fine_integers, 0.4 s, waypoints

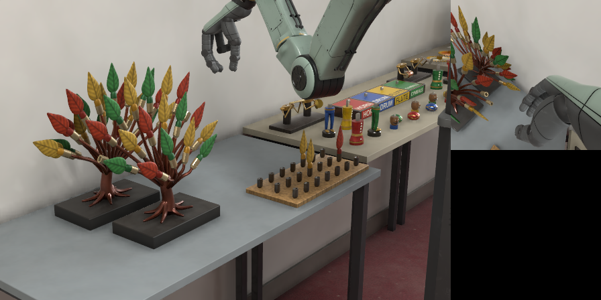R 566 -244 353, -18 8 -98, 98 -8 -18, 28, tips 19 32 149, 31 79 150, 8 80 150, -13 48 80. Camera -335 1429 780, 45 -83 -33, -88 -47 -1
56638,-24407,35291,-21855,-19997,1175,2830,1908,3221,14884,3073,7945,14998,821,7977,14954,-1344,4831,7950

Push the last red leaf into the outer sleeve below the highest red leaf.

50479,-36235,28426,-21198,-19859,959,2831,1907,3188,14885,3078,7930,14982,819,7985,14951,-1345,4824,7953
